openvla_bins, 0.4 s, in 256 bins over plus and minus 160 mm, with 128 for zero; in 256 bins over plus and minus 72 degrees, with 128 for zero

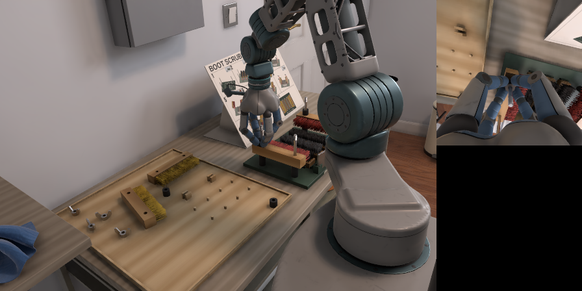R 123 -19 1036, 9 87 48, 95 -22 23, 15, tips 0 -15 157, 18 0 157, 0 19 157, -17 0 157. Base. Camera 584, -8 -88 -47

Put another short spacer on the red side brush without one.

128 128 128 128 128 128 37 128 124 128 130 128 128 128 130 128 125 128 128 128 128 128
